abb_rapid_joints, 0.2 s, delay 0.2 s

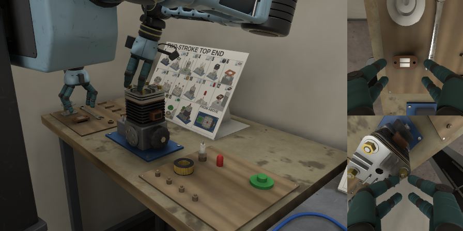R joints 75 25 -86 115 -92 78 53, 317 35 199, -19 26 -95, -82 -57 1, 13, tips 17 -17 129, 19 12 128, -19 13 128, -19 -13 128. L joints 90 80 -124 115 -106 59 28, 360 360 63, 0 0 -100, 98 -21 0, 64, tips 18 40 131, 19 -40 131, -19 -40 131, -19 40 131. Torso joints 843. Base. Camera -278 -561 412, 74 57 -34, 61 -79 0
T_ROB_R: MoveAbsJ [74.8,25.3,-86.3,114.7,-92.2,78.0,53.0], vmax, fine, tool0;
T_ROB_R: g_MoveTo 13.1;
T_ROB_R: Set_thumb [17.2,-17.2,129.0];
T_ROB_R: Set_index [18.6,12.1,128.0];
T_ROB_R: Set_middle [-18.6,13.3,128.0];
T_ROB_R: Set_ring [-18.6,-13.5,127.8];
T_ROB_L: MoveAbsJ [89.7,79.6,-124.4,114.7,-106.3,58.7,27.8], vmax, fine, tool0;
T_ROB_L: g_MoveTo 63.9;
T_ROB_L: Set_thumb [18.3,40.1,131.3];
T_ROB_L: Set_index [18.6,-39.9,131.3];
T_ROB_L: Set_middle [-18.6,-39.9,130.8];
T_ROB_L: Set_ring [-18.6,39.8,130.9];
Set_torso [842.6];
Set_base [0.0,0.0,0.0];

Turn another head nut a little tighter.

T_ROB_R: MoveAbsJ [74.9,25.1,-86.4,114.7,-92.3,78.1,53.2], vmax, fine, tool0;
T_ROB_R: g_MoveTo 25.6;
T_ROB_R: Set_thumb [18.1,-20.7,130.7];
T_ROB_R: Set_index [18.6,20.7,130.9];
T_ROB_R: Set_middle [-18.6,21.1,130.6];
T_ROB_R: Set_ring [-18.6,-21.3,130.6];
T_ROB_L: MoveAbsJ [89.6,79.7,-124.4,114.7,-106.3,58.6,27.7], vmax, fine, tool0;
T_ROB_L: g_MoveTo 64.1;
T_ROB_L: Set_thumb [18.4,39.7,131.1];
T_ROB_L: Set_index [18.6,-39.7,131.3];
T_ROB_L: Set_middle [-18.6,-40.4,130.7];
T_ROB_L: Set_ring [-18.6,40.2,130.9];
Set_base [0.0,-0.1,0.0];
